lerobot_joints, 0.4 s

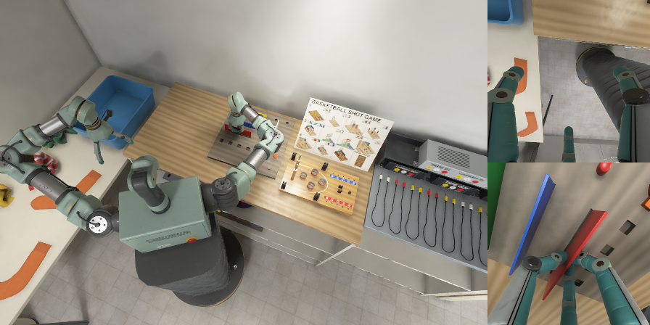R joints 67 50 -65 83 -144 116 23, 541 -374 63, 0 0 -100, -83 55 0, 1, tips 0 -11 146, 6 5 146, -6 4 145. L joints 121 47 -93 115 -105 122 -62, 399 213 329, 0 0 -100, 0 -100 0, 142, tips 0 82 147, 71 -41 147, -71 -41 147. Torso joints 429. Base. Camera -330 -201 1277, 47 -11 -87, -24 -97 0
{"right_j1.pos": 67.3, "right_j2.pos": 50.4, "right_j3.pos": -65.3, "right_j4.pos": 82.7, "right_j5.pos": -144.0, "right_j6.pos": 116.3, "right_j7.pos": 23.3, "right_grip.pos": 1, "right_thumb_x.pos": 0.0, "right_thumb_y.pos": -10.7, "right_thumb_z.pos": 146.2, "right_index_x.pos": 5.9, "right_index_y.pos": 4.5, "right_index_z.pos": 146.1, "right_middle_x.pos": -6.1, "right_middle_y.pos": 4.5, "right_middle_z.pos": 145.4, "left_j1.pos": 120.7, "left_j2.pos": 46.6, "left_j3.pos": -92.7, "left_j4.pos": 115.0, "left_j5.pos": -104.7, "left_j6.pos": 122.1, "left_j7.pos": -62.0, "left_grip.pos": 100, "left_thumb_x.pos": 0.0, "left_thumb_y.pos": 82.0, "left_thumb_z.pos": 146.6, "left_index_x.pos": 71.1, "left_index_y.pos": -41.1, "left_index_z.pos": 146.5, "left_middle_x.pos": -71.1, "left_middle_y.pos": -41.0, "left_middle_z.pos": 146.5, "t1.pos": 428.6, "forward.pos": 0.0, "left.pos": 0.0, "turn_left.pos": 0.0}

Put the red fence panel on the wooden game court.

{"right_j1.pos": 68.8, "right_j2.pos": 52.9, "right_j3.pos": -65.5, "right_j4.pos": 86.8, "right_j5.pos": -143.4, "right_j6.pos": 118.8, "right_j7.pos": 23.8, "right_grip.pos": 0, "right_thumb_x.pos": 0.0, "right_thumb_y.pos": -0.5, "right_thumb_z.pos": 141.3, "right_index_x.pos": -5.8, "right_index_y.pos": -3.4, "right_index_z.pos": 138.3, "right_middle_x.pos": 4.6, "right_middle_y.pos": -2.9, "right_middle_z.pos": 138.4, "left_j1.pos": 120.7, "left_j2.pos": 46.6, "left_j3.pos": -92.7, "left_j4.pos": 115.1, "left_j5.pos": -104.7, "left_j6.pos": 122.1, "left_j7.pos": -62.0, "left_grip.pos": 100, "left_thumb_x.pos": 0.0, "left_thumb_y.pos": 82.0, "left_thumb_z.pos": 146.6, "left_index_x.pos": 71.1, "left_index_y.pos": -41.1, "left_index_z.pos": 146.5, "left_middle_x.pos": -71.1, "left_middle_y.pos": -41.0, "left_middle_z.pos": 146.5, "t1.pos": 428.6, "forward.pos": 0.0, "left.pos": 0.0, "turn_left.pos": 0.0}
